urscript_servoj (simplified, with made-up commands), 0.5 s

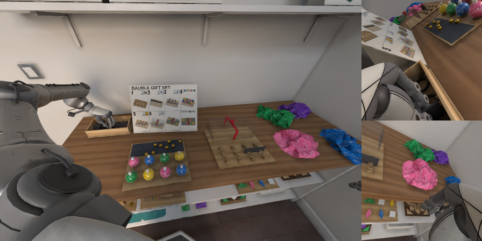R joints 51 108 -59 125 -106 45 -134, 477 -400 959, 0 0 -100, 100 0 0, 104, tips 9 -10 133, 25 112 135, 6 113 135, -11 113 131. L joints 42 94 -73 57 158 -72 -103, 431 720 841, 2 -5 -100, -55 83 -5, 0, tips 17 -42 134, 25 -57 136, 7 -57 135, -11 -47 60. Torso joints 668. Base. Head 27 40. Camera 129 39 1376, 68 35 -64, 46 -89 0
right: servoj([0.8985, 1.8778, -1.0241, 2.1754, -1.8487, 0.7870, -2.3429])
right: rq_move(0)
right: set_thumb([0.009, -0.010, 0.133])
right: set_index([0.025, 0.112, 0.135])
right: set_middle([0.006, 0.113, 0.135])
right: set_ring([-0.011, 0.113, 0.131])
left: servoj([0.7401, 1.6451, -1.2812, 0.9966, 2.7637, -1.2630, -1.7931])
left: rq_move(255)
left: set_thumb([0.017, -0.042, 0.134])
left: set_index([0.025, -0.057, 0.136])
left: set_middle([0.007, -0.057, 0.135])
left: set_ring([-0.011, -0.047, 0.060])
set_torso([0.668])
set_base([0.000, 0.000, 0.0000])
set_head([0.4751, 0.6950])

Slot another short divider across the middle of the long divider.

left: servoj([0.7392, 1.6441, -1.2830, 0.9966, 2.7647, -1.2612, -1.7951])
left: rq_move(226)
left: set_thumb([0.016, -0.035, 0.134])
left: set_index([0.025, -0.066, 0.135])
left: set_middle([0.007, -0.066, 0.135])
left: set_ring([-0.011, -0.046, 0.063])
set_base([0.000, 0.000, 0.0003])
